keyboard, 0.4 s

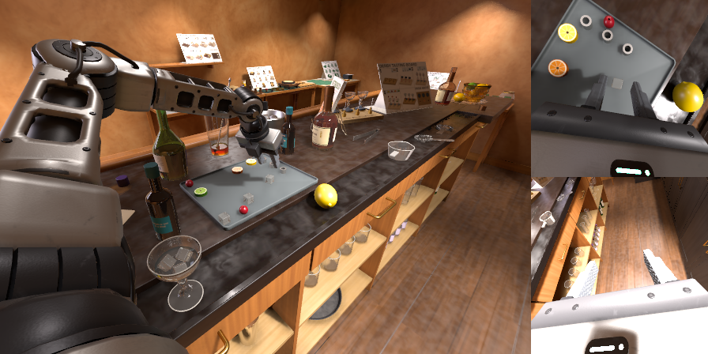R 519 135 65, 55 53 65, 76 0 -64, 76. L 9 302 615, 25 87 43, 87 0 -50, 40. Base. Head 48 30. Camera 382, 0 50 87, 100 0 0

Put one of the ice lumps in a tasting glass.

L> d1 f24 w2 e1
